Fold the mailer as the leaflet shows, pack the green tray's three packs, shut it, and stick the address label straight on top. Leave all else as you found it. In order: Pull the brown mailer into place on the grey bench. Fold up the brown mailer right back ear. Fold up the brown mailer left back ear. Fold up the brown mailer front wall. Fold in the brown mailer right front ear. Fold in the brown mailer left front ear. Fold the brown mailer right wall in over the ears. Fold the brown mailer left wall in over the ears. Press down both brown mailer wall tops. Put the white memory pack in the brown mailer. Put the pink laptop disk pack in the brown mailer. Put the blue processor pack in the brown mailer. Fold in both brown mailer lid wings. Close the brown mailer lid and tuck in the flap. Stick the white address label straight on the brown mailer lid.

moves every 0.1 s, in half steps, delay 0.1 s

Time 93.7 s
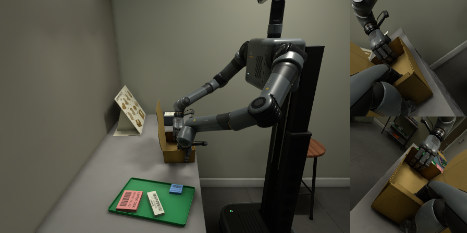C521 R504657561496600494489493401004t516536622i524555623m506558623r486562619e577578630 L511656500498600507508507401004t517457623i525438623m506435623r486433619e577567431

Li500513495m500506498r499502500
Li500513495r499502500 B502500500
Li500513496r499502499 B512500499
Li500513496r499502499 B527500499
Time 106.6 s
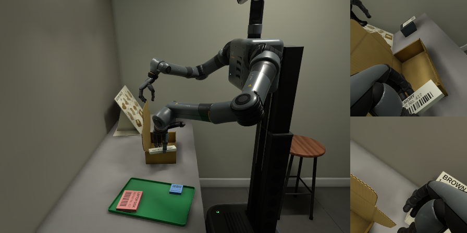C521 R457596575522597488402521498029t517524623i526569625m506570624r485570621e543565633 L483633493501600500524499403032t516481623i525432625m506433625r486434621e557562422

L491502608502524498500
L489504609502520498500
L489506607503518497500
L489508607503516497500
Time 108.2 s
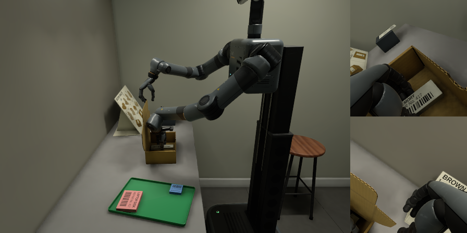C521 R457596575522597488402521498029t517524623i526569625m506570624r485570621e543565633 L479658543505600502495502400032t516481624i525432625m506433625r486434621e536574469

Lt500496500i500502500m500501500r500501500
Lt500501500i500499500m500499500r500499500
Lt500501500i500499500r500498500
Lt500501500i500498500m500498500r500498500
Lt500502500i500497500m500497500r500497500
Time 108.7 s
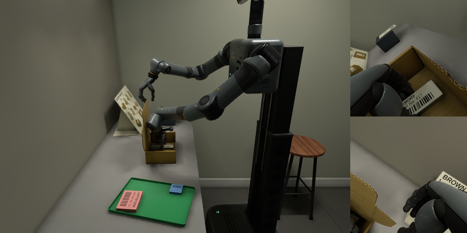C521 R457596575522597488402521498029t517524623i526569625m506570624r485570621e543565633 L479658543505600502495502400036t516484624i526431625m506432625r486432621e536574469

Lt500505500i501493500m500492500r499493500
Lt500509500i501488500m500487500r499488500
Lt500513500i502484500m500484500r499487501
Lt500515500i502482500m500482500r499484501
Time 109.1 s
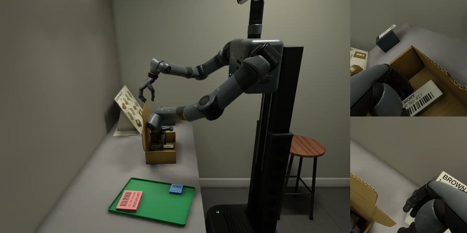C521 R457596575522597488402522498029t517524623i526569625m506570624r485570621e543565633 L478658543505600502495502400052t516490624i526422625m506421625r485423621e536574469

Lt501516500i502482500m500482500r498483500
Lt501515498i501487500m500482499r498480499
Lt500508499m500483499r499486499
Lt500503499i500495499m500488498
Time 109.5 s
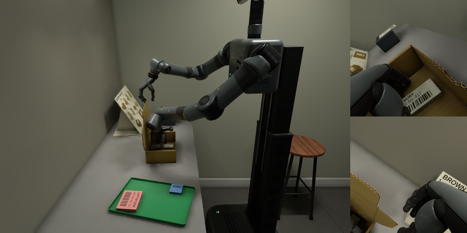C521 R457596575522597488402522498029t517524623i526569625m506570624r485570621e543565633 L478658543505600502495502400092t517508623i528400625m506400625r483401622e536574469

hold
hold
Lm500499500
Lm500503501
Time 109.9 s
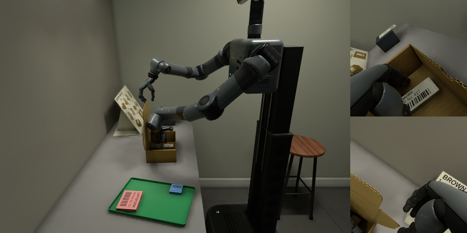C521 R457596575522597488402522498029t517524623i526569625m506570624r485570621e543565633 L478658543505600502495502400096t517510623i529397624m506391623r482397621e536574469

L500496500m500505501
L500474500m500505501
L500446498500500502500
L503416495505500505500
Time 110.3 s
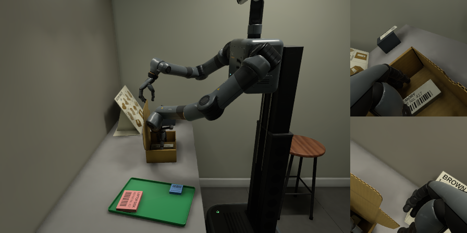C521 R457596575522597488402522498029t517524623i526569625m506570624r485570621e543565633 L478654543505600502495502400096t517510623i529397624m506396624r482397621e535574468

L506400490508500508500
L512416469509498512500
L515442446509494512500
L515468419509490512500e547490408
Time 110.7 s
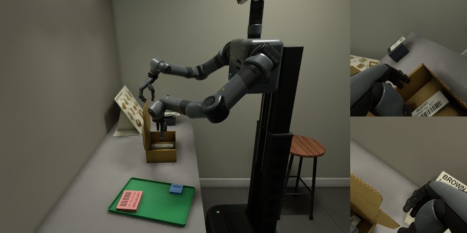C521 R457596575522597488402522498029t517524623i526569625m506570624r485570621e543565634 L480636539498600507495507400096t517510623i529397624m506396625r482397621e538571453

L513484399507486513500
L513494389505482511500
L511496391503480512500
L509496394503478512500
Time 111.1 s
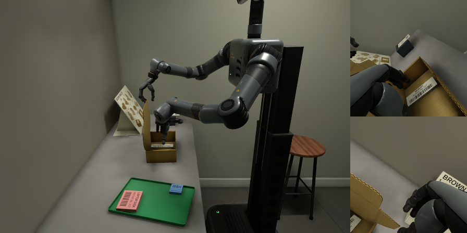C521 R457596575522597488402522497029t517524623i526569625m506570624r485570621e543565633 L482632518487599511506512401096t517510623i529397624m506396625r482397621e550569433

L509496392502476510500
L507496392502470510500
L506498394502466508500
L506498405503462505500
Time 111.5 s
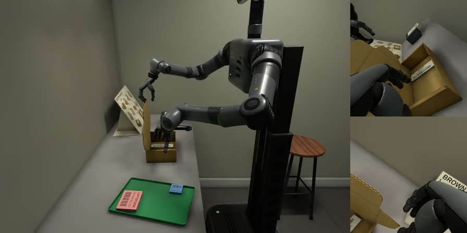C521 R457596575522597488402522498029t517524623i526569625m506570624r485570621e543565633 L483631495477597509525515404096t517510623i529397624m506396625r482397621e566564419

L504498413505458503500
L501498422505456503500
L494498428505456503500
L485500432504458501500
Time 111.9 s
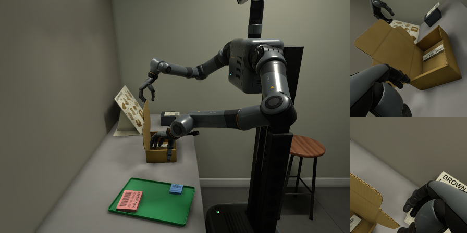C521 R457596575522597488402522498029t517524623i526569625m506570624r485570621e543565633 L483630476473596505553519417096t517510623i529397624m506396625r482397621e580561413

L473502432504458501500
L463502432504460499500
L457502436505462497500
L452504439507462496500
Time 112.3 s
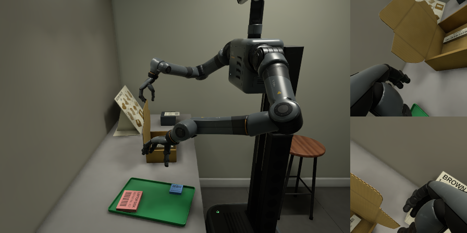C521 R457596575522597488402521498029t517524623i526569625m506570624r485570621e543565633 L477630462473596500575522438096t517510623i529397624m506396625r482397621e588566415

L452508439507464494500
L452514439507466492500
L451520437506468490500
L453534436508470488500
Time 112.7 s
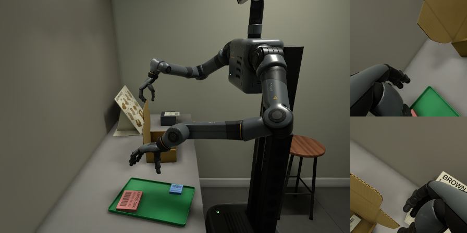C521 R457596575522597488402521498029t517524623i526569625m506570624r485570621e543565633 L466633448478598499590520461096t517510623i529397624m506396625r482397621e585573420

L453542436510472488500
L455554436509472486500
L456560438509474484500
L462562449506482480500
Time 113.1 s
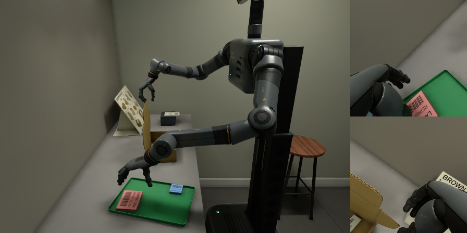C521 R457596575522597488402521498029t517524623i526569625m506570624r485570621e543565633 L457643435489599502598512482096t517510623i529397624m506396625r482397621e574576425

L471556461504488481500
L483534479504494489500
hold
hold
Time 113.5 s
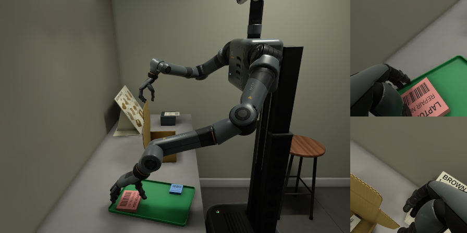C521 R456596575522597488402522498029t517524623i526569625m506570624r485570621e543565634 L452653428499600506599501490096t517510623i529397624m506396625r482397621e560575432

hold
hold
hold
L500512500t500494501i499506500m500505500r500504500
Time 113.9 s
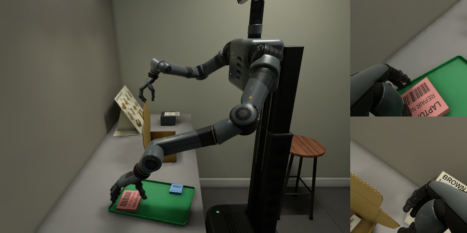C521 R457596575522597488402521498029t517524623i526569625m506570624r485570621e543565633 L452652428499600505599502489096t517510623i529397624m506396625r482397621e559575432

L500522500
L500528502t500495501i499506500m500505500r500504500
L500526502i499505500m500505500r500504500
L502516500i500501500m500505500r500504500
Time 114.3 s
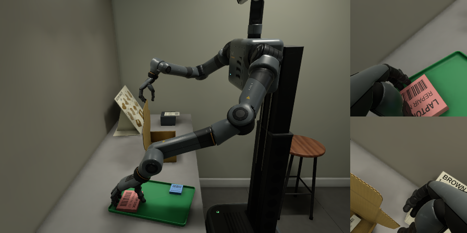C521 R457596575522597488402521498029t517524623i526569625m506570624r485570621e543565633 L452657428499600505599502489086t517505624i528403624m506401625r483401621e558575433

L500504500t500501500m500505500r500504500
Lt500505499m500505500r500504500
Lm500505500r500505500
Lm500505500
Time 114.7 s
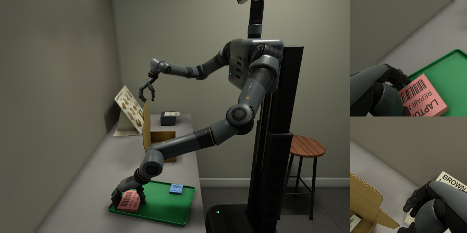C521 R457596575522597488402521498029t517524623i526569625m506570624r485570621e543565633 L452658428498600505599502489086t517507624i528404624m506406624r483406621e557576434

Lm500505500r500505500
Lm500505500r500505500
L502498500m500505500r500505500
L502474500m500505500r500505500
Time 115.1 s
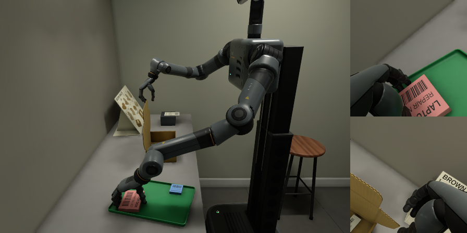C521 R457596575522597488402521498029t517524623i526569625m506570624r485570621e543565633 L452658428498600505599502489086t517509623i528404624m506410624r484412621e557576434

L500450500m500505500r500505500
L500458500m500505500r500505500
L502484500m500505500r500505500
Lm500505500r500505500
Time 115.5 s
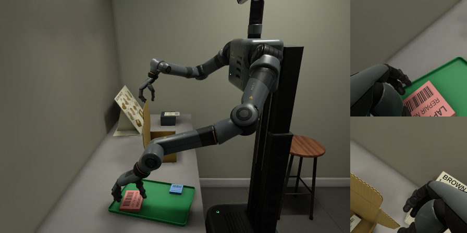C521 R457596575522597488402521498029t517524623i526569625m506570624r485570621e543565633 L452651428499600505599502489083t517509623i528404624m506416624r484418621e560575431

Lm500505500r500505500
Lm500504500r500505500
Lm500504500r500505500
Lm500504500r500505500
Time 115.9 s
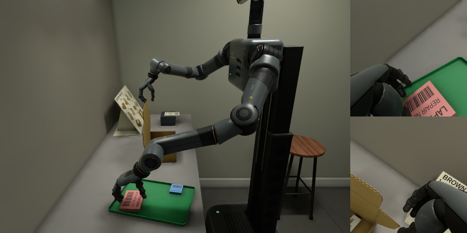C521 R457596575522597488402522498029t517524623i526569625m506570624r485570621e543565633 L452651428499600505599502489080t517509623i528404624m506422624r485424621e560574431

Lm500504500r500505500
Lm500504500r500505500
Lm500504500r500505500
Lm500504500r500505500
